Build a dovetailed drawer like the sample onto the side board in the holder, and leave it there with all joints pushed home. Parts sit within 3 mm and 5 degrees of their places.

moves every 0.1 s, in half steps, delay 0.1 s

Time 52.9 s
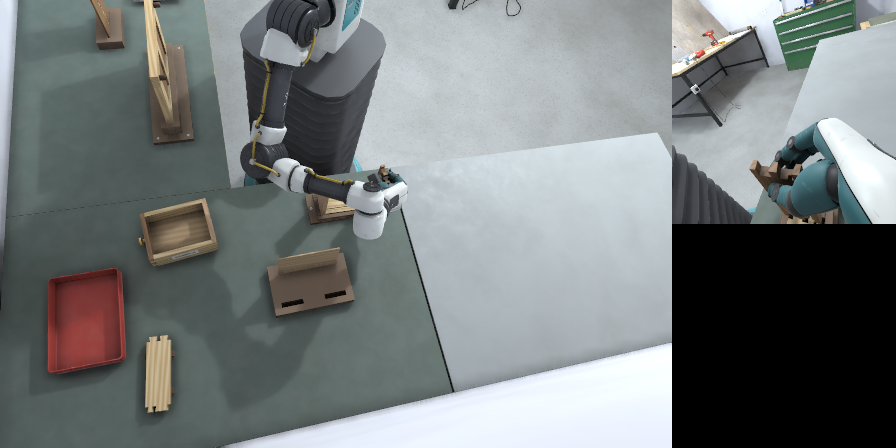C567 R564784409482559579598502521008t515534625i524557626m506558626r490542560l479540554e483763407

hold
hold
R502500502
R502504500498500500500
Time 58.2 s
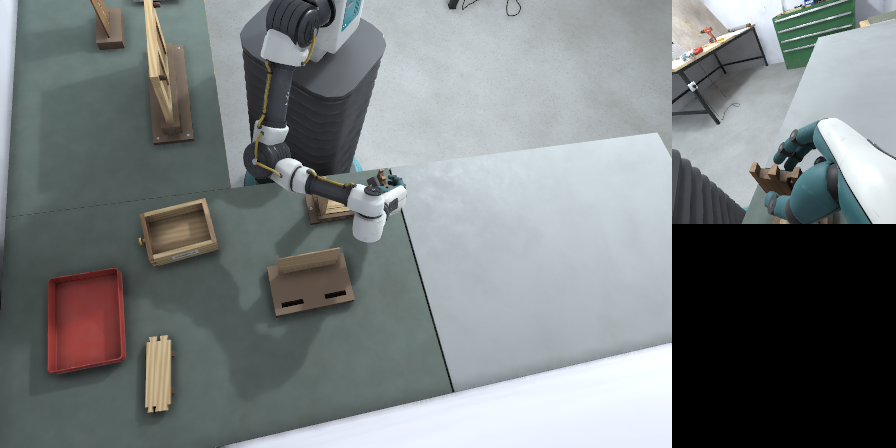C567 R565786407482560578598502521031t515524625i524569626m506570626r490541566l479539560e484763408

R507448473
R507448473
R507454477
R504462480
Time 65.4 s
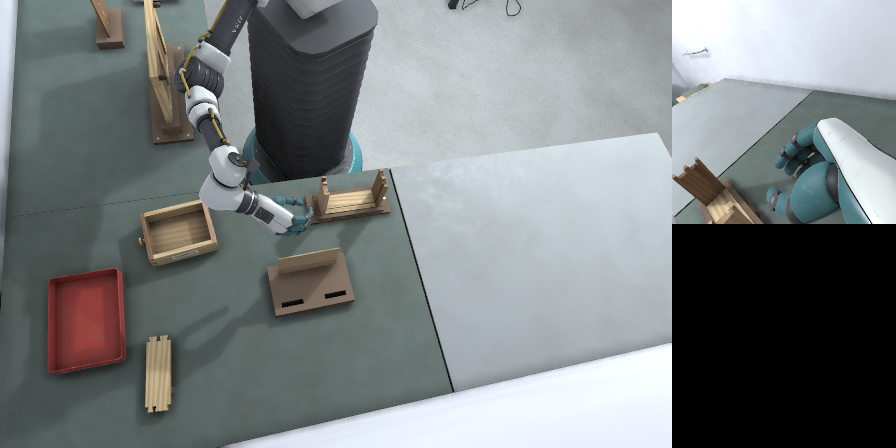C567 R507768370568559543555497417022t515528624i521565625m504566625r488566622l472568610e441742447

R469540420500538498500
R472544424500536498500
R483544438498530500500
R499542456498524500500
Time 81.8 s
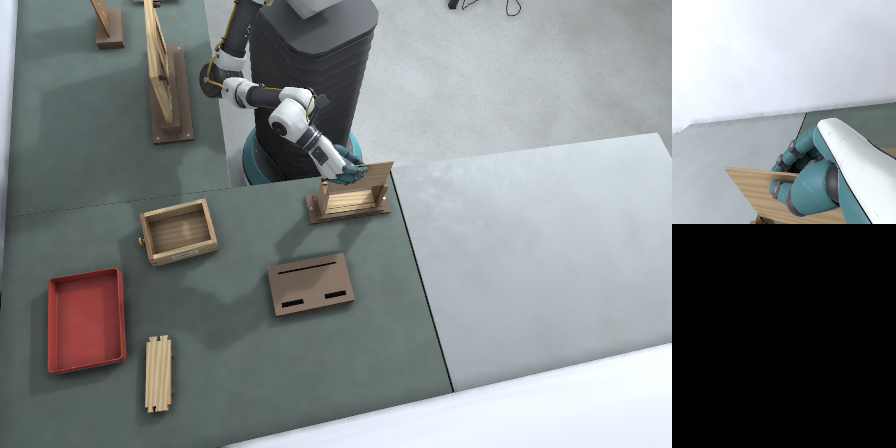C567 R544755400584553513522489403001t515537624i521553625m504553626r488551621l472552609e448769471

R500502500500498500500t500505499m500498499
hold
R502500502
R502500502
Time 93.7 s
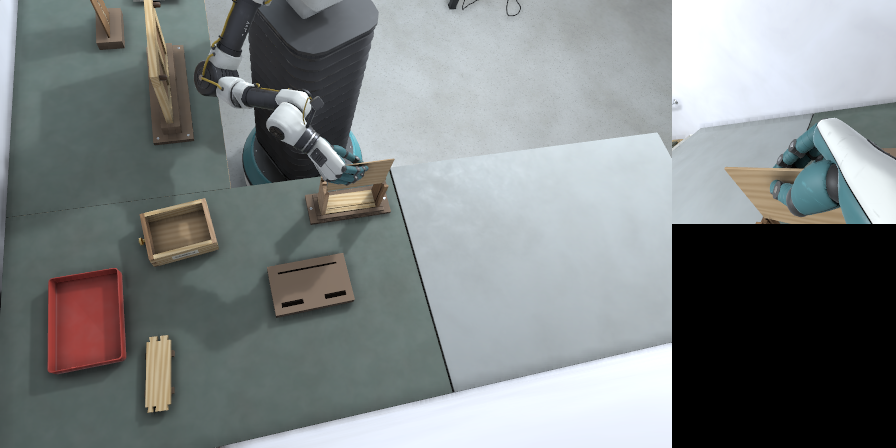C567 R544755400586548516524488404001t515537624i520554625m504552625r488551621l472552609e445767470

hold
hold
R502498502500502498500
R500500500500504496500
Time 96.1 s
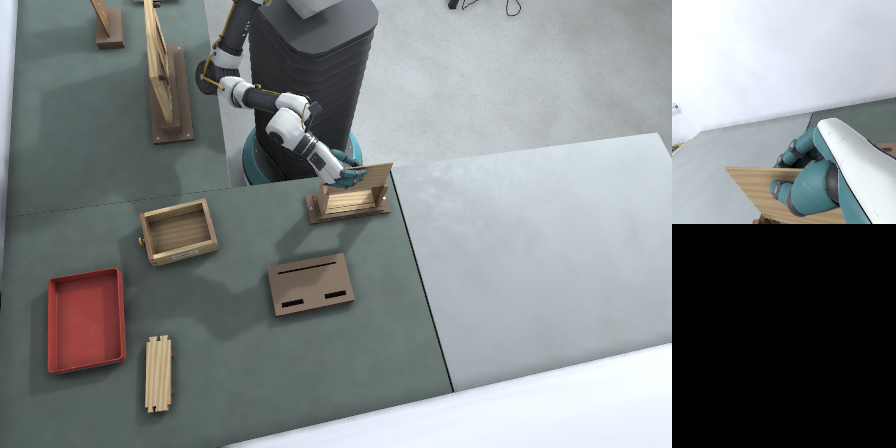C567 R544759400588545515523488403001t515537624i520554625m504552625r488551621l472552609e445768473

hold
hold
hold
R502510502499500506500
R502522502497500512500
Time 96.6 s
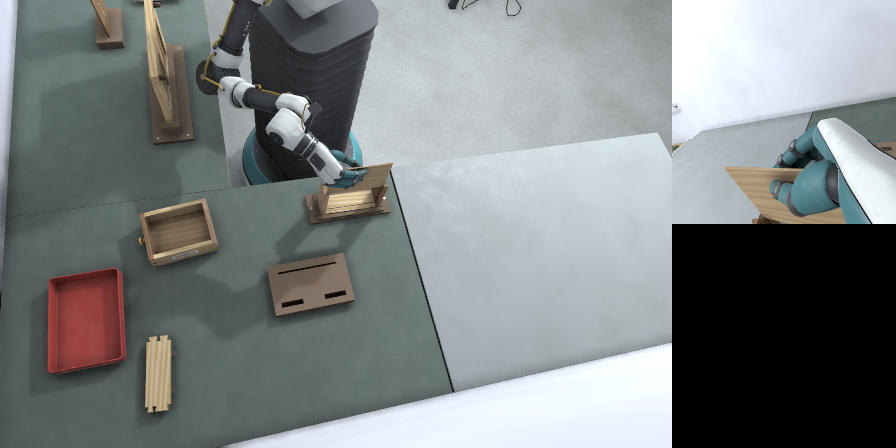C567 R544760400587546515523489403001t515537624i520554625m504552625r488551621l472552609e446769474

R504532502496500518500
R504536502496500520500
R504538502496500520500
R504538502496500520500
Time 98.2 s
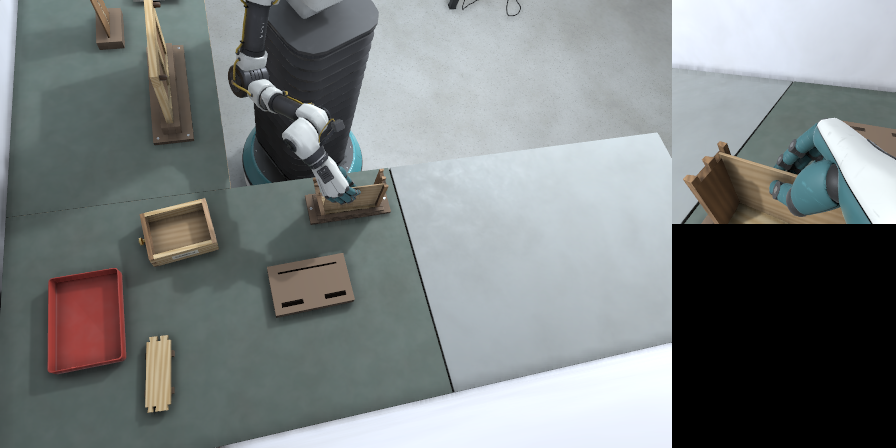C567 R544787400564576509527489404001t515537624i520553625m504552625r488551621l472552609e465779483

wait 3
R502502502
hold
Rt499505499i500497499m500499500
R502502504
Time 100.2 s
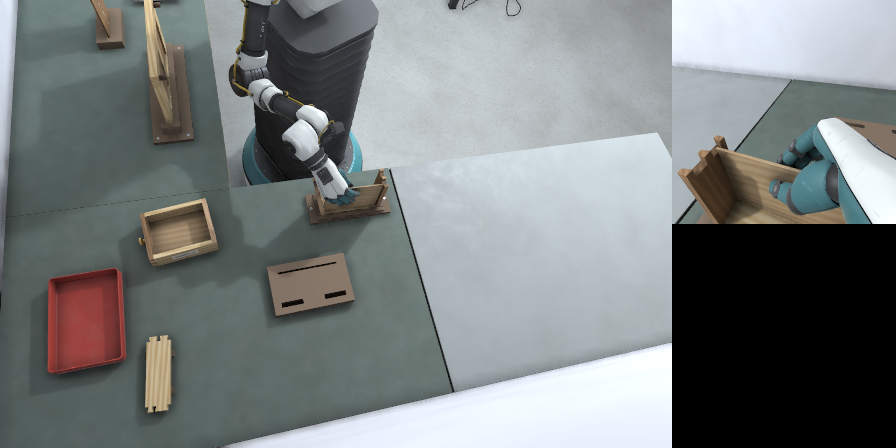C567 R544789400564577509526489404000t516537625i521553625m504552625r488551621l472552609e465780484

R502502500
hold
R502504502
hold
hold
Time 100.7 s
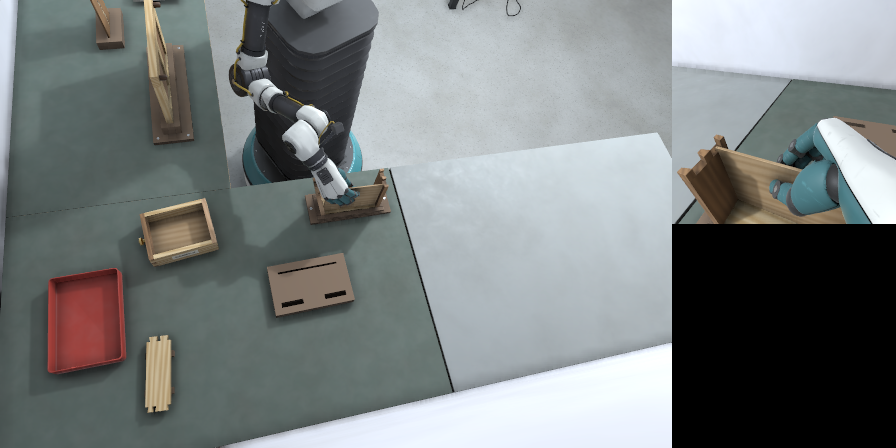C567 R544790400564577509526489404000t515538624i521553625m504552625r488551621l472552609e465780484

hold
R502498502
R502496502t499503499i500498499
Rt500501500i500499500m500499500
Rt500499500i500501500m500501500r500501500l500501500
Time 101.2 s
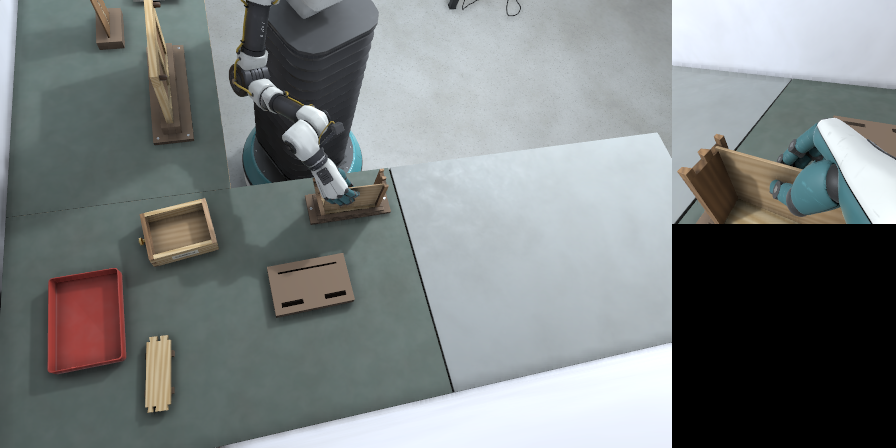C567 R544790400563577509526490404001t515537624i521554625m503552625r488551621l472552609e465780484

Rt500497500i500503500m500503500r500504500l500504500
Rt500495500i500505500m500506500r500506500l500505500
Rt500490500i500511500m500512500r500513500l500512500
Rt500493500i500509500l500509500
Rt500496500r500508500l500510500
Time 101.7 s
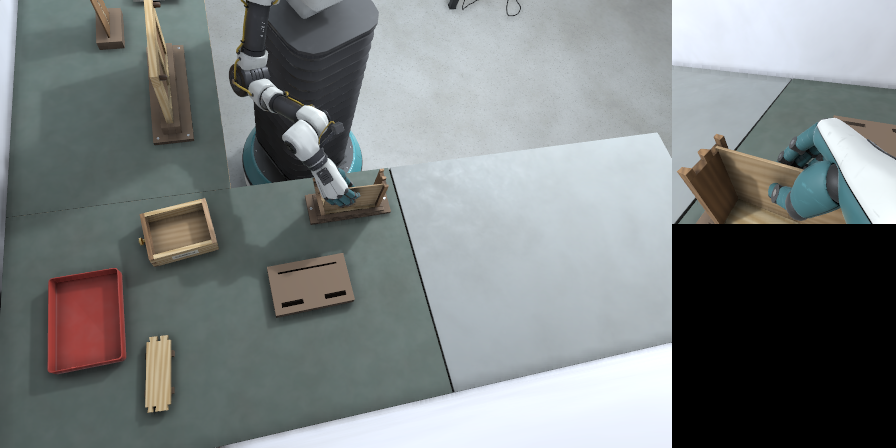C567 R544790400564577509526490404016t515530624i521561625m503561625r488560621l472560609e465780484

hold
hold
hold
hold
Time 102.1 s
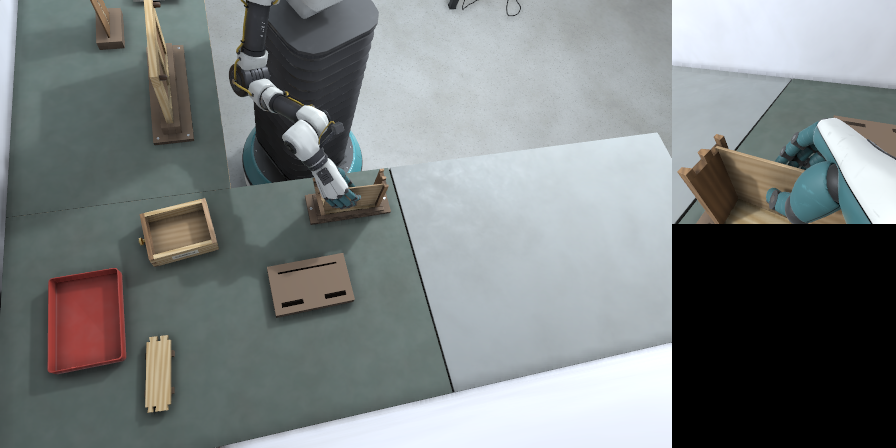C567 R544790400564577509526490404022t515528624i521565625m503565625r488566621l472567609e465780484

R502480502
R502460502
R500440502
R500436502
R502440502
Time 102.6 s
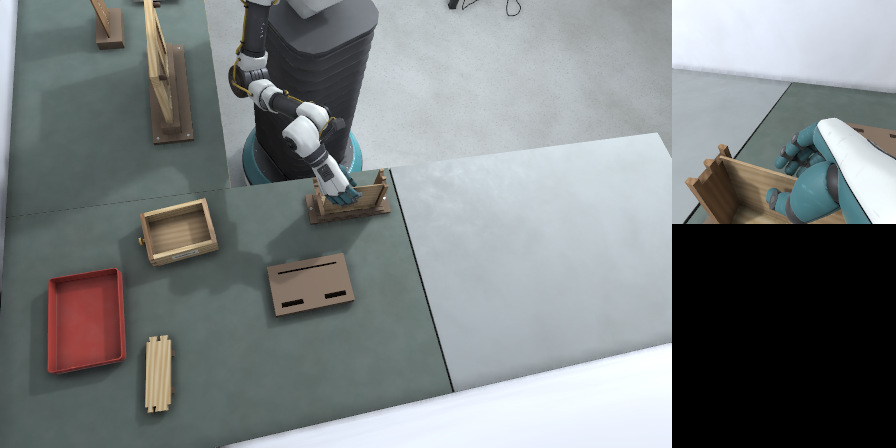C567 R544784400564577509526490404022t515528624i521565625m503565625r488566621l472567609e465779482

R502454502
R502472502
hold
hold
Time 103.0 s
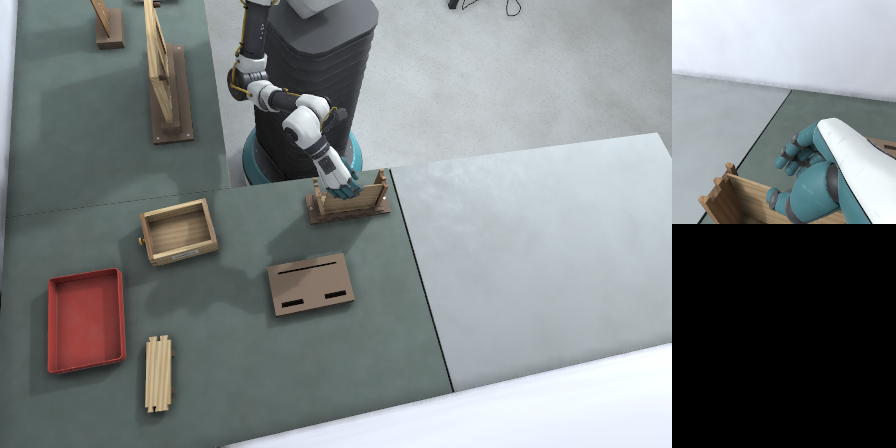C567 R544775400564577509526490404022t515528624i521565625m503565625r488566621l472567609e465777478

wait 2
Rt500496501i501506502m501503501r500499500
Rt499484502i501517503m501513502r501489493l502495498
Rt500470501i502531501m501526502r502478476l506479487
Rt500466498i502531498m502530501r502475456l508470468
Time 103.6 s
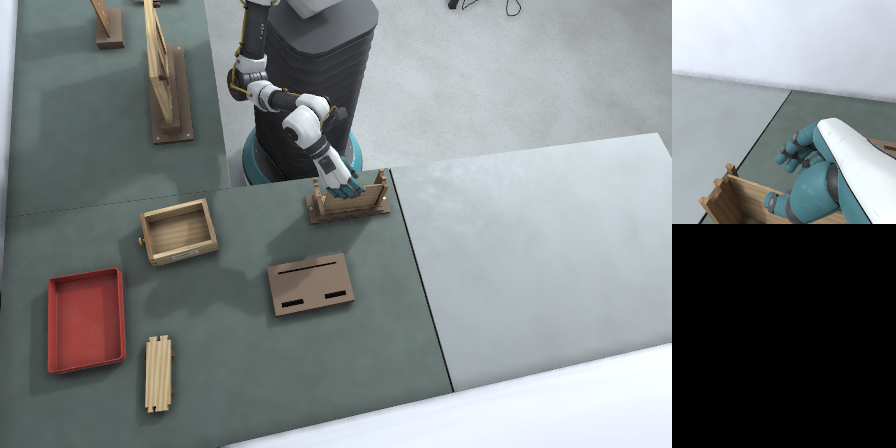C567 R544775400564577509526490404040t515519626i522576628m504573627r488559618l473565608e465777478

Rt501474496m502529498r503485456l505478458
Ri501512497r501496473l501493466
R502496502r500501487l500500483
Rr499501495l500502494
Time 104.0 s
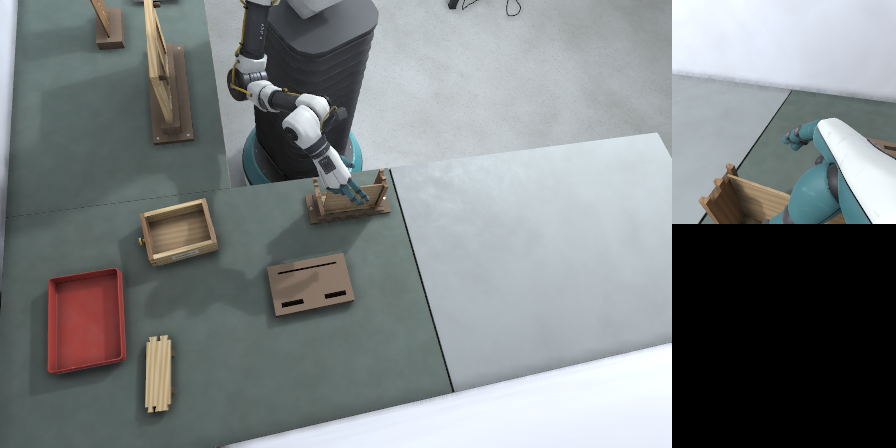C567 R544775400564577509526490404096t515488623i523605625m506606626r491539570l479539563e465777478

Rr500501496l500500496
Rl500500498 B499503500
Rr500500499l500500499 B497512500
B493524500
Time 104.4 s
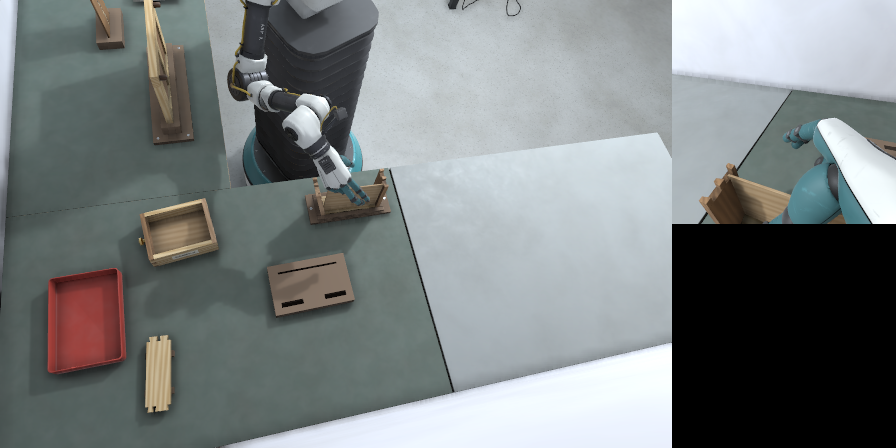C567 R545775401564576510526490404096t515488623i524606624m506606625r490540566l479539560e466777480

B490536500
B487544500
B486549500
B487547501
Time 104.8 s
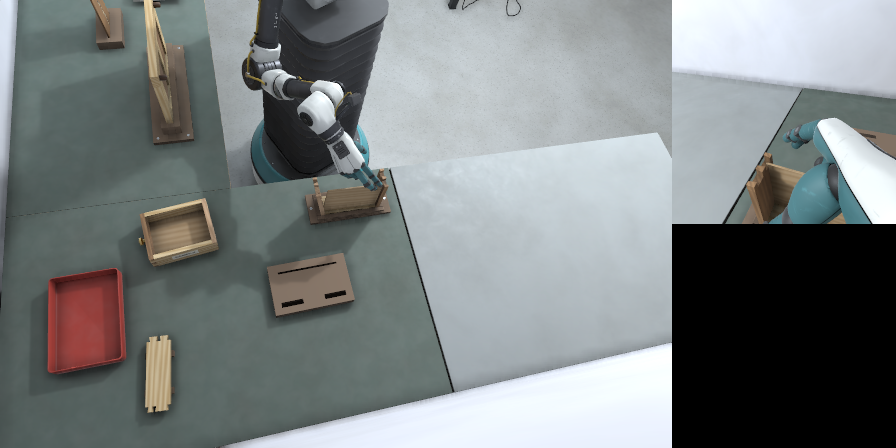C567 R557774417564577509527489404096t515488623i524606624m506606625r490540566l479539560e478778495

B489541501
B491530500
B495517500
hold
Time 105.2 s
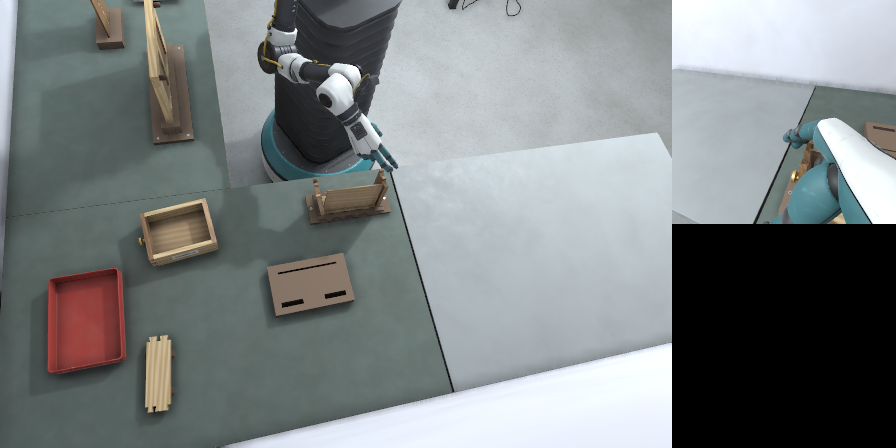C567 R565774428563577509527489404096t515488623i524606624m506606625r490540566l479539560e485777505

hold
hold
hold
hold
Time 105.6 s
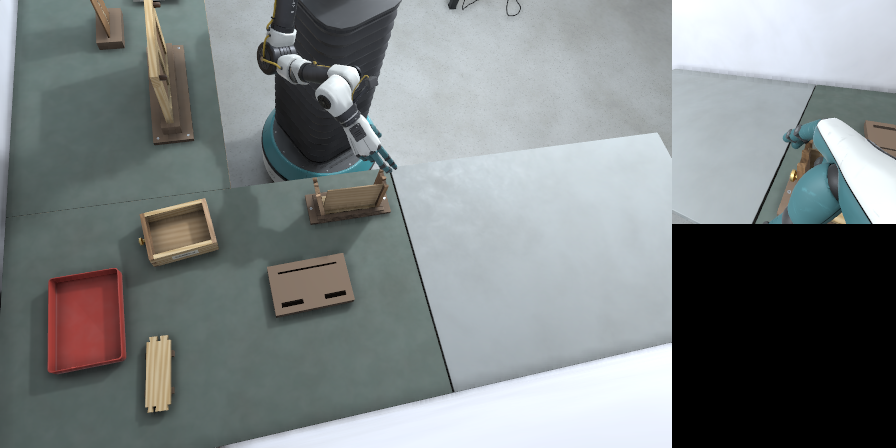C567 R564775427564577510527490404096t515488623i524606624m506606625r490540566l479539560e485777505

R505494507
hold
hold
hold
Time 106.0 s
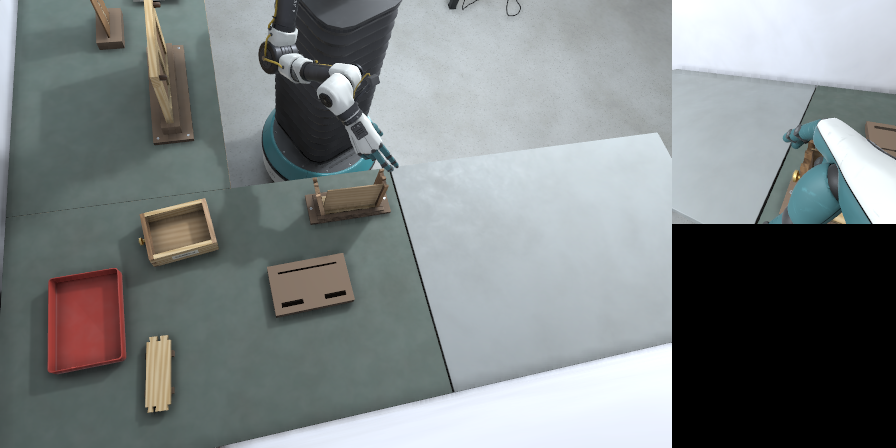C567 R565775427564577509527490404096t515488623i524606624m506606625r490540566l479539560e485777505

hold
hold
hold
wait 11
R497488490502506500500t500506502i500496501m500497500
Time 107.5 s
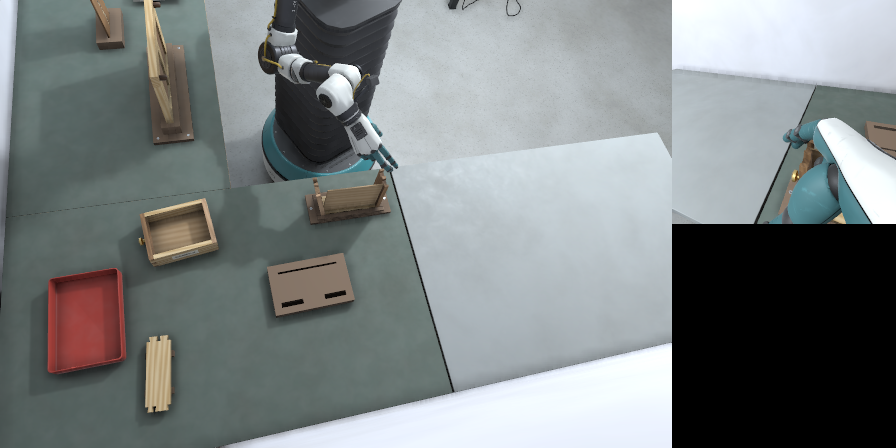C567 R565775427564577509527490404096t515488623i524606624m506606625r490540566l479539560e485777505

R493476475504514498500t500518502i500486501m500488500
R487464456504522496500i500486501
R482456446506528497500i500489500m500488500
R477450435508534497500t500510500i500490500m500488500
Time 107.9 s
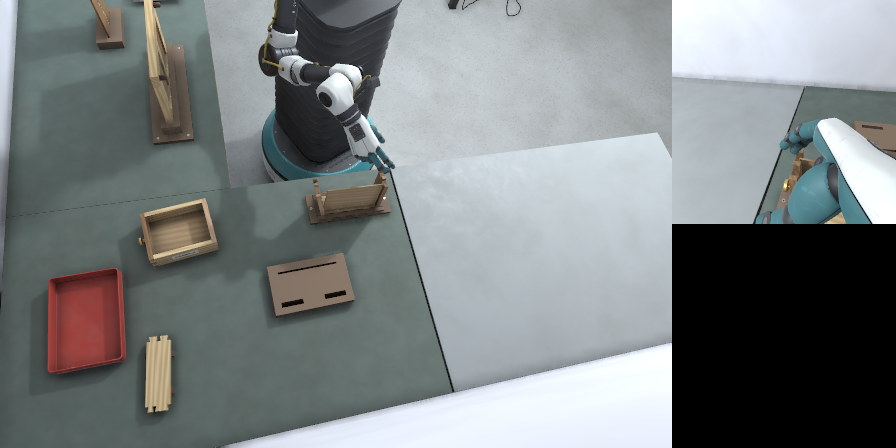C567 R562769419566575504514493401072t516505625i523591626m506594625r490540566l479539560e486775500

R475444431509538495500t499512500i500489500m500488500
R471446432509540495500t500513500i500489500m500488500
R469450438507540495500t500510500i500489500m500488500
R468456444507540495500t500509500i500488500m500488500
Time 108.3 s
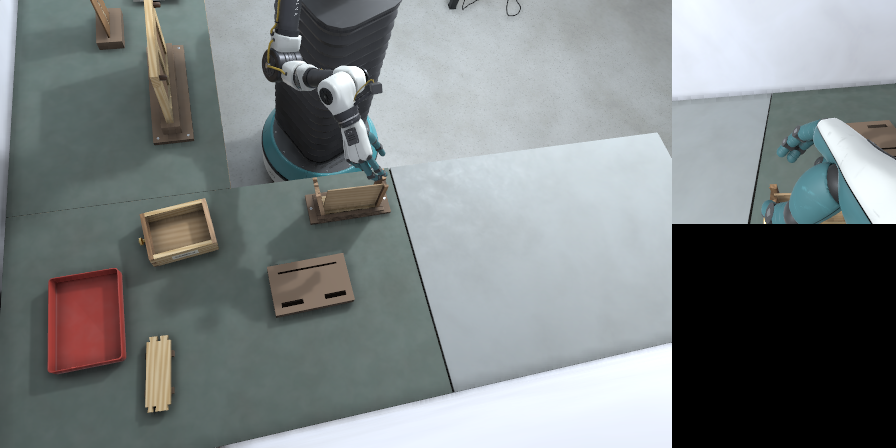C567 R557760405568573491488499401045t515518625i523578626m506579626r490540566l479539560e490771491

R467460450507542495500t500500499i500499500m500499500l500500499
R464468460505542492500t500504499i500497499m500498499r500501498l500500498
R463476470505542492500t500500499i500498500m500499500r500501500l500500499
R460486481503542492500t500505499i500494499m500495499r500500499l500500499
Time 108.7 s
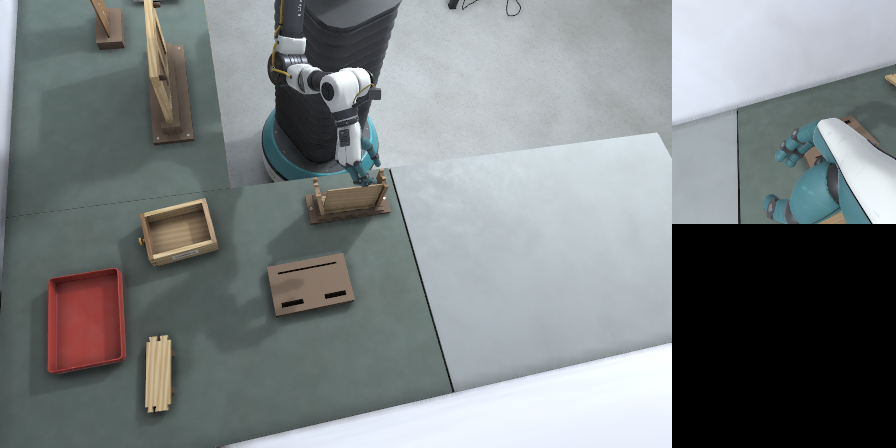C567 R549754396566571475461504408036t515522624i523572625m506574625r490541565l479539559e494768487

R459492489503542492500r500500498l500500498
R456504499503542492500t500499501i500499500m500499500r500500501l500500501
R453510505501542492500t500502500i500499500m500499500r499500500l501500500
R452520517501540492500t500500501i500501501m500498501r500500502l501500502
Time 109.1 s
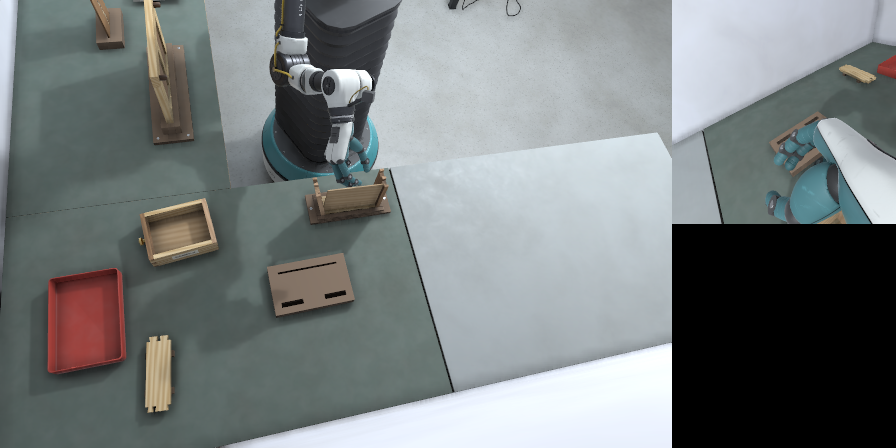C567 R541754394561568458438509422031t515523624i524569625m506571625r490540565l478539559e495770489

R449526527499540492500t500503500i500499500m500498500l501500500
R448532536499540492500t500499500i500501500m500501500l500500501
R447538542497542492500t500499500m500499500
R446544548497542492500t500499500
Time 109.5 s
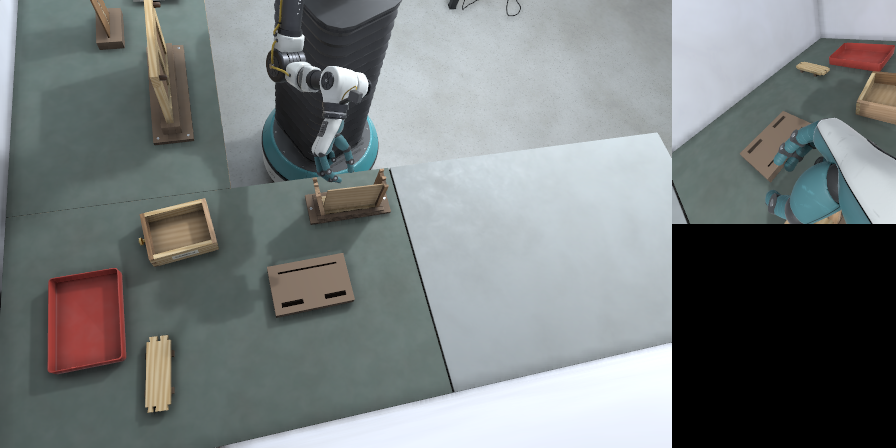C567 R530760399551564443420512442030t515525624i523569625m506570625r490540566l479539559e491774497

R446550554497542492500m500499500
R445554560495540491500
R445556562495538491500
R452556551495534493500
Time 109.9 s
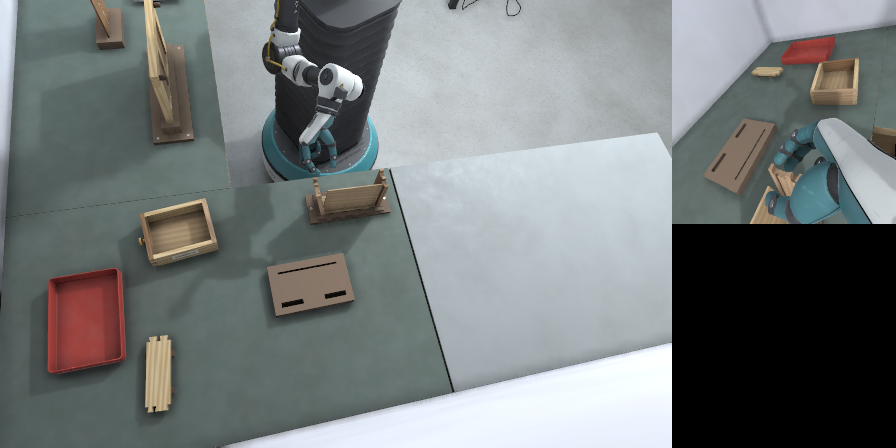C567 R518771409537559429408516465030t515524624i524569625m506569625r490540566l479539560e486779511

R464550534495528493500
R485542508496518496500
R499532490
R506516485
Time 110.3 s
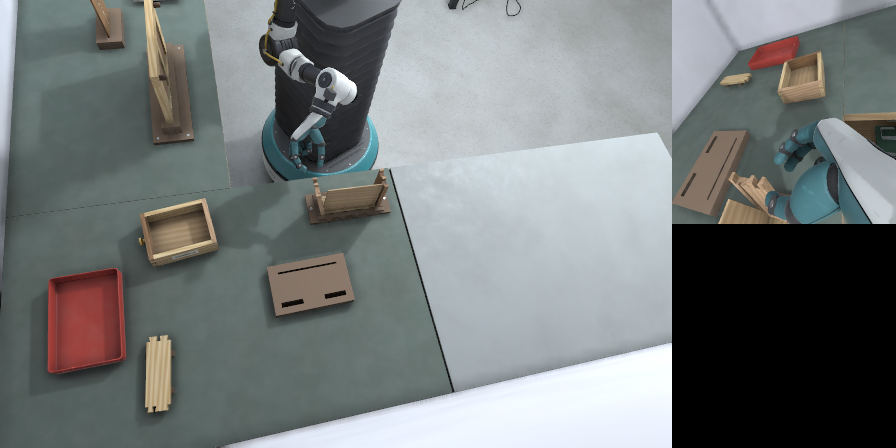C567 R513780412529556423404519478030t515524624i524569625m506569625r490540566l479539560e486781517

R505504492
hold
hold
R507506489500502500500
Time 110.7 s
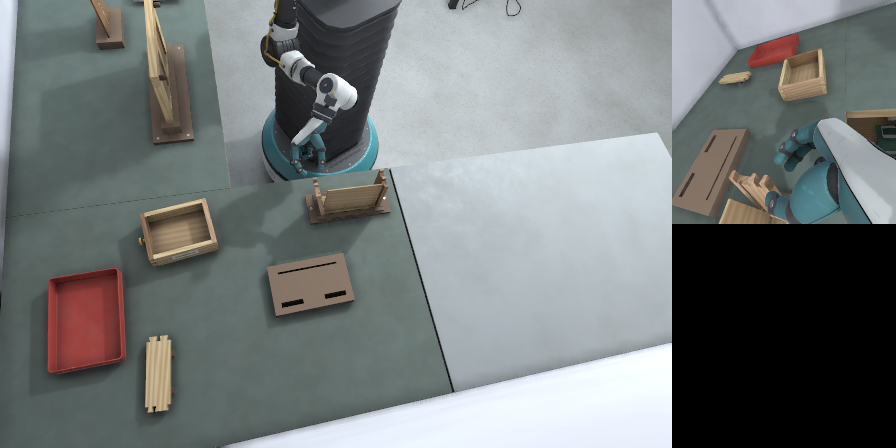C567 R514781411529556423404519478030t515524624i524569625m506569625r490540566l479539560e486781516

R513518473
R516526462
R516526462
R514524465
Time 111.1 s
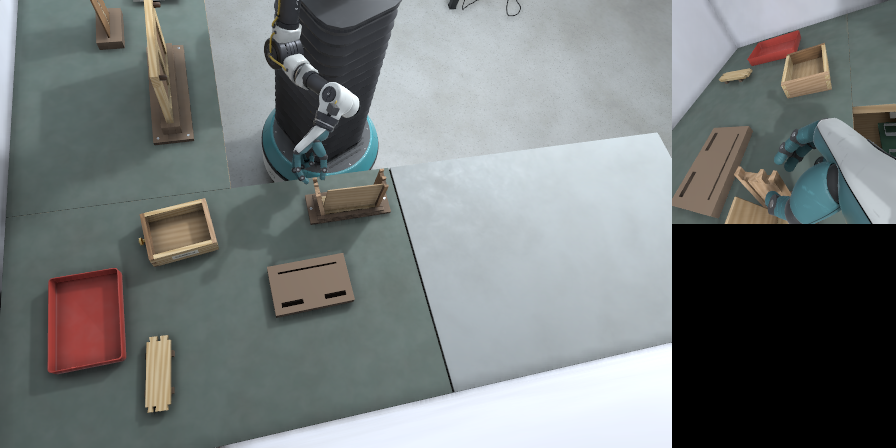C567 R516785405528556423404519478030t515524624i524569625m506569625r490540566l479539560e490781513

R511520471
R508510483
hold
hold
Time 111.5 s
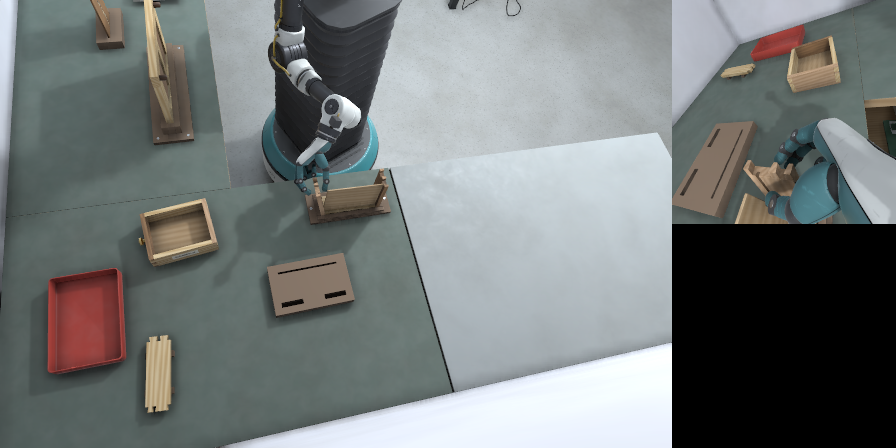C567 R518788400528556422404519478030t515524624i524569625m506569625r490540566l479539560e492780510

Rt500504500i500496500m500495500
hold
Rt500504500i500496500
Rt500504500i500496500m500495500
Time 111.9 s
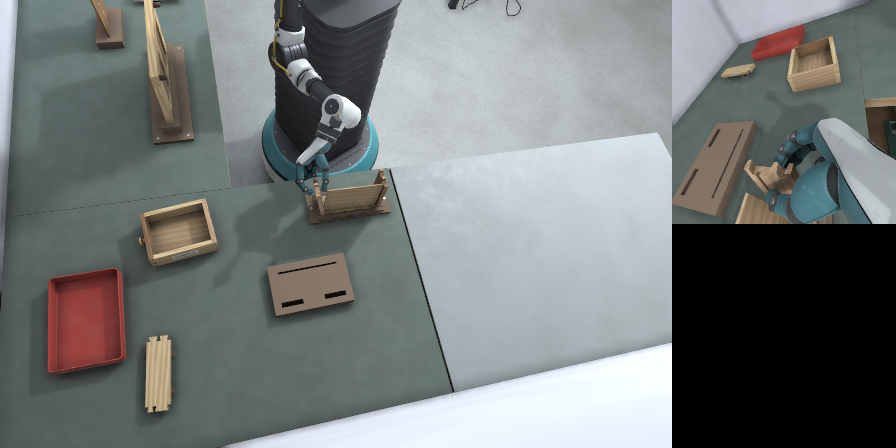C567 R518788400528556423404519478023t515528624i524566625m506565625r490540566l479539560e492780510

Ri500496500m500495500
Rt500503500i500496500
Rt500503500i500496500m500495500
Rt500504500i500496500m500495500
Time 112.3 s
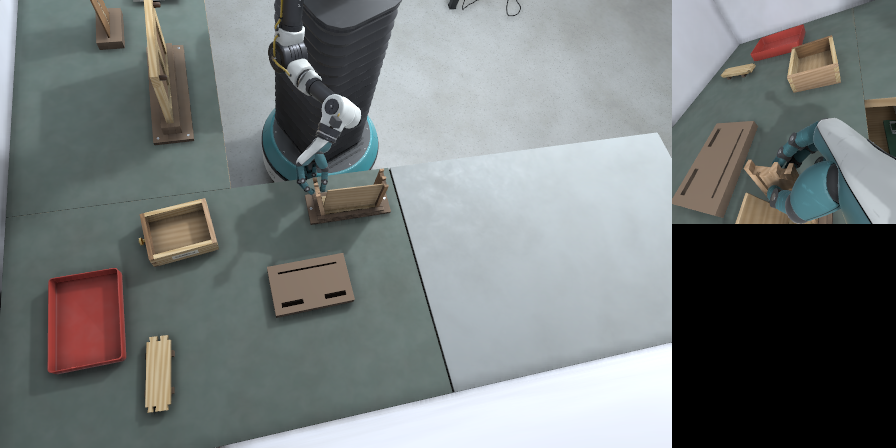C567 R518788400528556423404519478014t515531624i524561625m506560625r490540566l479539560e492780510

Rt500504500i500495500m500495500
Rt500499500i500495500m500499500
Ri500495500
Rt500502500i500499500m500498500
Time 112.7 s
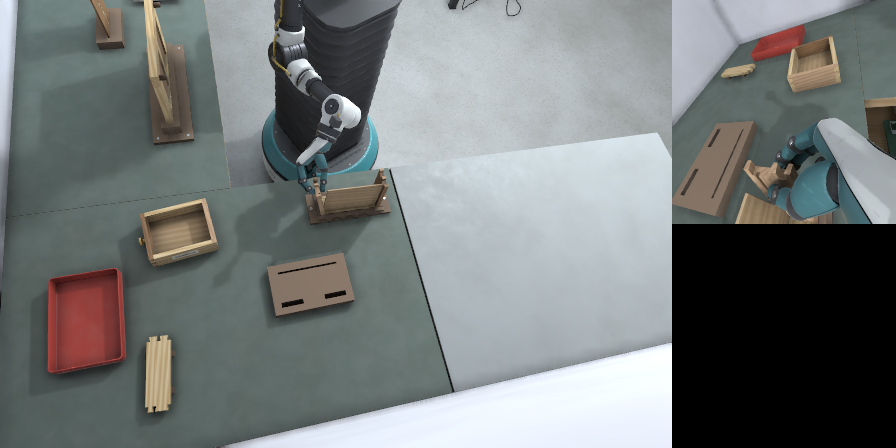C567 R517788400528556423404519478010t515531625i524556626m506557626r490540566l479539560e492780510

Rt500508498i500499499m500496498r500500499l500500499
Rt500509498m500497499r500500497l500500497
Rm500497498
Ri499498500m500496499r500500497
